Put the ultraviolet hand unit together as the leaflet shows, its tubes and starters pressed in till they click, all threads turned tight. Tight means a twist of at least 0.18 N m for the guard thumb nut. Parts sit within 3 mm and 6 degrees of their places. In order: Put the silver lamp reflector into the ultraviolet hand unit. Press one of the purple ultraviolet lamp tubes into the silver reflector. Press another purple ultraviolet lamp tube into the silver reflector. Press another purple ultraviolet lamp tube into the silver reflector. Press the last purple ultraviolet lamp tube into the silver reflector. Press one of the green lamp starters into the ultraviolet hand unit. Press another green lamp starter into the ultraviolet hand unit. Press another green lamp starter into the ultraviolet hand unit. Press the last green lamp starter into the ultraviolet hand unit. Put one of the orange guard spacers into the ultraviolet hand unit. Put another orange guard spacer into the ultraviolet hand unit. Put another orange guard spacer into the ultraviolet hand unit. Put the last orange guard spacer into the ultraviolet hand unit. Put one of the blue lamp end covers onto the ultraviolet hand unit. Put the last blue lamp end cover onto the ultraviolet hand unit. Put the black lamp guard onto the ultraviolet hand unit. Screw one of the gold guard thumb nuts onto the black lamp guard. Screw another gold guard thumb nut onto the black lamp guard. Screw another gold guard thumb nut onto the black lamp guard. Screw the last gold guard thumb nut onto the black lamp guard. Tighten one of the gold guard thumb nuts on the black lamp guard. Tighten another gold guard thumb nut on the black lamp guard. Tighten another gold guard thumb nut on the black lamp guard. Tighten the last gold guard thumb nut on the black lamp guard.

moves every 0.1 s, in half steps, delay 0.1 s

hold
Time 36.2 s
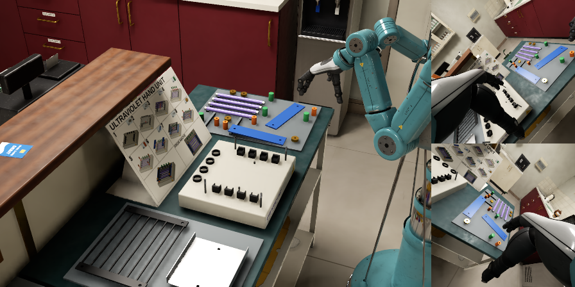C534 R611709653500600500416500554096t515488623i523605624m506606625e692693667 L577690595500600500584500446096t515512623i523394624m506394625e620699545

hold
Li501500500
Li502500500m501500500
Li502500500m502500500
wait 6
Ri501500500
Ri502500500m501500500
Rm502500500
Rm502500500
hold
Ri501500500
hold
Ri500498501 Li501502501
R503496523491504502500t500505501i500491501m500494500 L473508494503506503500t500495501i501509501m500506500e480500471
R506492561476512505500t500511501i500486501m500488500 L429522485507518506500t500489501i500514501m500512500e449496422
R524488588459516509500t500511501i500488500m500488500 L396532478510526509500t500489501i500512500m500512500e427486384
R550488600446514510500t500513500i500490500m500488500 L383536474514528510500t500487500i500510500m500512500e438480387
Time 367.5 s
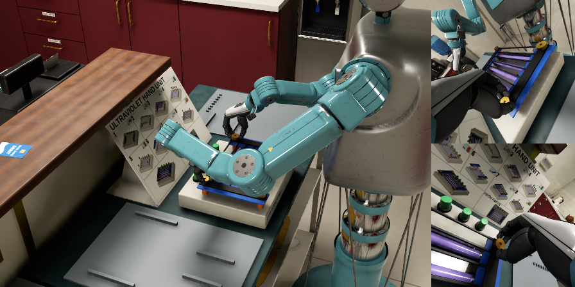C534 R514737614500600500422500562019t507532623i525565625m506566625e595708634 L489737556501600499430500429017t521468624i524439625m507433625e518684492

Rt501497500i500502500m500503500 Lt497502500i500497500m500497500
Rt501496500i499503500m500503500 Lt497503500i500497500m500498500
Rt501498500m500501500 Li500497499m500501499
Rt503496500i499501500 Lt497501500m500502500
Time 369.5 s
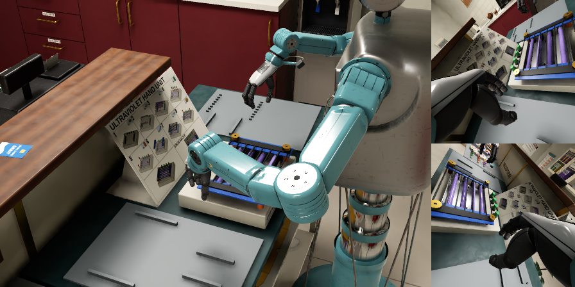C534 R536720640500600500413500450050t515514624i524579625m506579625e621687678 L486720522500600500542500409049t515485624i524421625m507421625e539661446

R500502502 L498500500500498500500
hold
R500500500
hold
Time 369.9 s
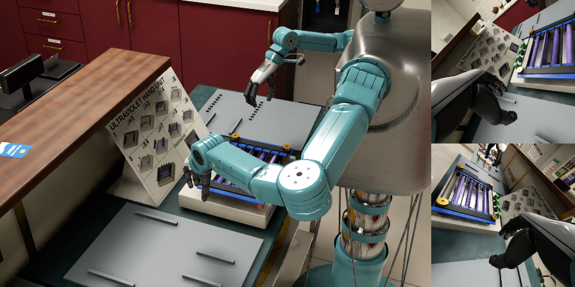C534 R537720641500600500415500447050t515514624i524579625m506579625e622686679 L485719521500600500546500411049t515485624i524421625m507421625e540659445

hold
hold
hold
hold
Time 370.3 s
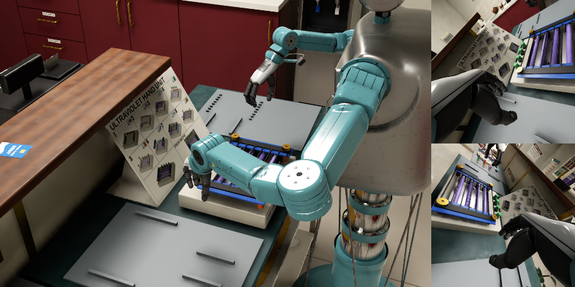C534 R537720641500600500415500447050t515514624i524579625m506579625e622686679 L485720521500600500545500411049t515485624i524421625m507421625e540659445

hold
hold
hold
hold
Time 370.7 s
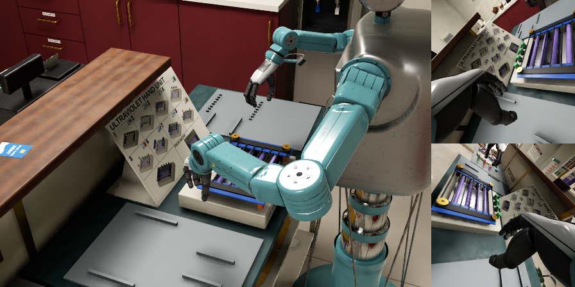C534 R537720641500600500415500447050t515514624i524579625m506579625e622686679 L485720521500600500545500411049t515485624i524421625m507421625e540659445

done
